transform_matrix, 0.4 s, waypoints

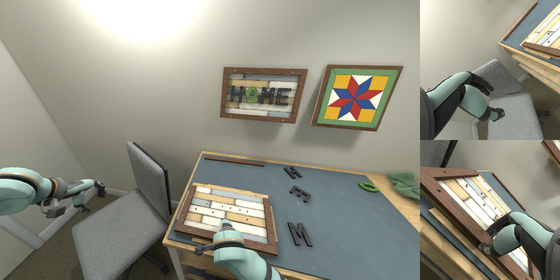R 383 -47 39, 1 2 -100, 98 -19 1, 19, tips 13 23 104, 17 55 105, 4 55 105. L 412 370 208, 0 0 -100, -98 18 0, 41, tips 13 -12 105, 18 -66 105, 3 -66 106. Base. Head 0 27. Camera 134 2 621, 84 0 -54, 0 -100 0
right matrix: 0.186 0.982 0.012 0.383 0.982 -0.186 0.023 -0.047 0.025 0.008 -1.000 0.039; gripper: 0.019; thumb: 0.013 0.023 0.104; index: 0.017 0.055 0.105; middle: 0.004 0.055 0.105
left matrix: -0.175 -0.984 0.003 0.412 -0.984 0.175 0.005 0.370 -0.005 -0.002 -1.000 0.208; gripper: 0.041; thumb: 0.013 -0.012 0.105; index: 0.018 -0.066 0.105; middle: 0.003 -0.066 0.106
base: 0.000 0.000 0.000
head: -0.001 0.475

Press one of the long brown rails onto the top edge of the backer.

right matrix: 0.187 0.982 0.010 0.383 0.982 -0.187 0.023 -0.048 0.024 0.005 -1.000 0.027; gripper: 0.004; thumb: 0.019 0.066 0.079; index: 0.017 0.025 0.090; middle: 0.004 0.040 0.098
left gripper: 0.042; index: 0.018 -0.067 0.105
head: -0.001 0.476
